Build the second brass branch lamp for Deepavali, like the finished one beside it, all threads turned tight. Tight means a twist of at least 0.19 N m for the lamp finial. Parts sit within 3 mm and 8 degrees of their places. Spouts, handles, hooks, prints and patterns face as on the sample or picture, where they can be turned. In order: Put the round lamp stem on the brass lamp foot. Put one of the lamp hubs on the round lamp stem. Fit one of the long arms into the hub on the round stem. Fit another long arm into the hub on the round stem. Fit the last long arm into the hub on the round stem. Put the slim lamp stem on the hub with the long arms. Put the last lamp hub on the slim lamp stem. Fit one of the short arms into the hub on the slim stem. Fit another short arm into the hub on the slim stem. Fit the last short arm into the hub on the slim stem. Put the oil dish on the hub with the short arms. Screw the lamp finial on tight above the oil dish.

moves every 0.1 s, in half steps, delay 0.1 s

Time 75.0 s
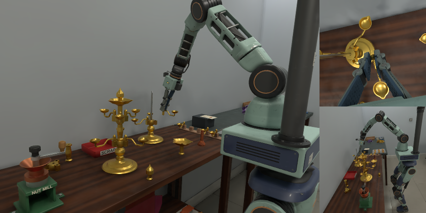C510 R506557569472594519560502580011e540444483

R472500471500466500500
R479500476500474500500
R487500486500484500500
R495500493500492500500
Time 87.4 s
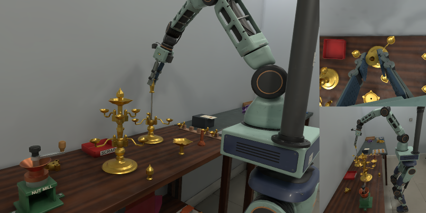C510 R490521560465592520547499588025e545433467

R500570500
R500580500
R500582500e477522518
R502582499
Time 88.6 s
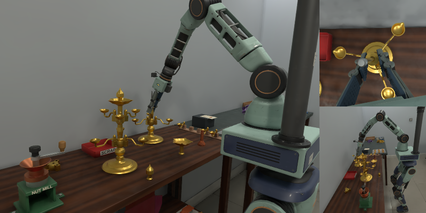C510 R490558560465592520547499588025e538443478

R500506500500500500515
hold
hold
hold
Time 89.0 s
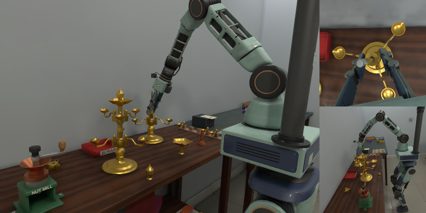C510 R490559560465592520547499588040e538443478

R503492497
R508480494
R518468486
R533464475
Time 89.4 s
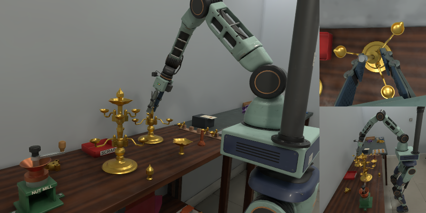C510 R491556559465591520547499588040e539442477

R531468456499500498540
R515468439498502496540e518464445
R483470425498502494540e503474436
R451474421495502493539e488486437
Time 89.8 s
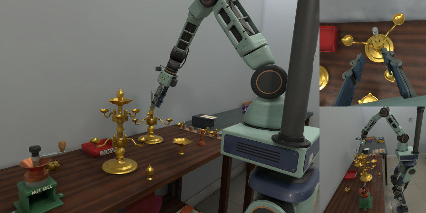C510 R496549549466592520548499588051e544434469

R427478427494502492500e474500444
R417482433494502492500e462510451
R410484438494500492500
R409484441494500492500
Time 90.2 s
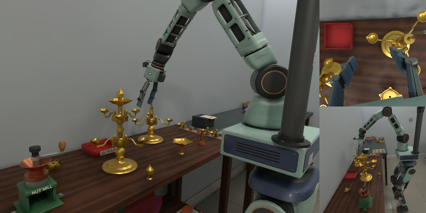C510 R480544533471594517549499587084e540433456

R409486441494502492500
R407488440494502492500
R407494440495502493500
R409500441496500495500e453540472
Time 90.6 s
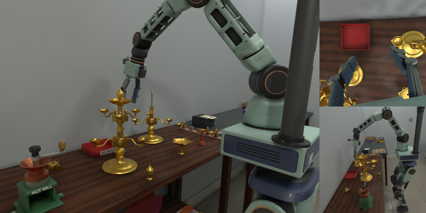C510 R460541520478597514550499586084e530439449

R412510437
R412520436500502500500
R417528438501502502500
R418536435502500504500
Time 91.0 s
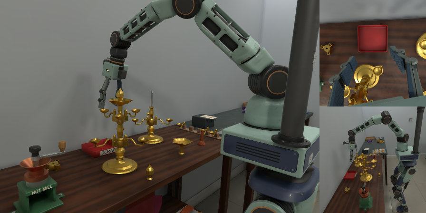C510 R441544507480597513551499586084e520448444

R420542436503500507500
R423548437504502509500e468546466
R428552437504502509500e470548465
R430554439504500509500e472548466
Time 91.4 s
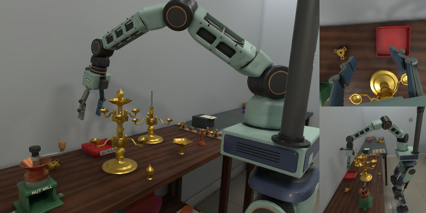C510 R424554493477596515552499585084e512458438

R432560438505500511500
R435566439505500511500
R437568440505500511500
R441570443504500509500
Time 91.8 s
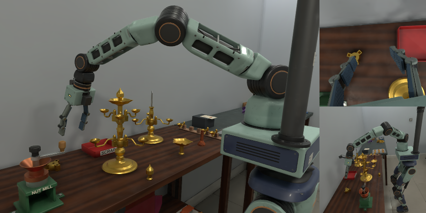C510 R410567479470594519552500585084e506470431

R446574445503502507500
R455574450502502506500
R465564458502500506500
R476544473
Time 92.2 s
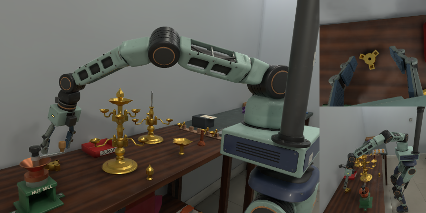C510 R399583467467592521553500585084e501486426

R488524488
R496510495
hold
hold
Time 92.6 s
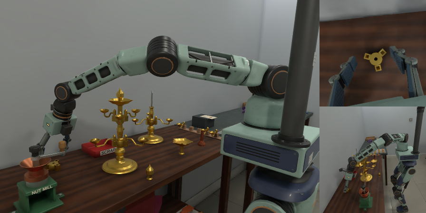C510 R397588465465591521553500585084e500492426

hold
R500508504
R499518509
R499532509
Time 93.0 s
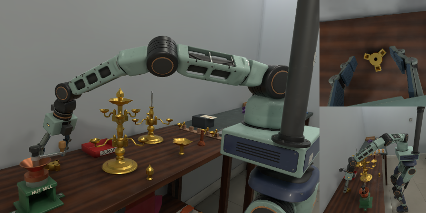C510 R397589465465591521553500585084e500492426

R499540503
R500534500
R500522500
hold
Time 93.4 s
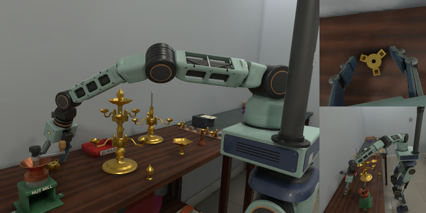C510 R397595466465591521553500585084e499497427

R500504500
hold
R500500500500500500460
R500498500500500500460
R500500500500500500460
R500500500
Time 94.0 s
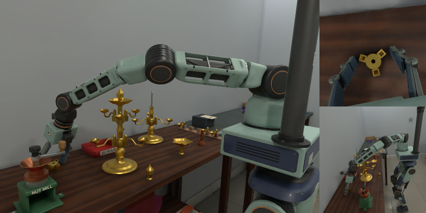C510 R397597466465591521553500585084e499498427

hold
R500500500500500500460
R500500500500500500460
R500500500500500500490
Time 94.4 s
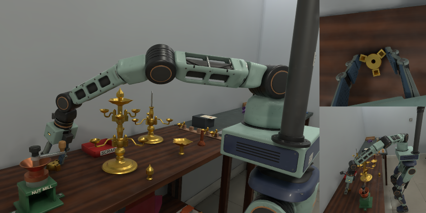C510 R397597466465591521553500585064e499498427

R500500500500500500490
R500500500500500500490
hold
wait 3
R500488500
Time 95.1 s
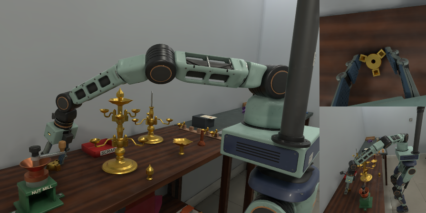C510 R397597466465591521553500585063e499498427

R501470502
R507440510500502500500e507462491
R518420521499504498500
R530408535499506498500
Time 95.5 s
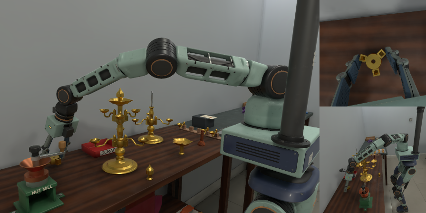C510 R398588468465591522554500584063e499494426

R541410550499508498500
R549414558499508498500
R552422560499508498500
R555424563499508498500
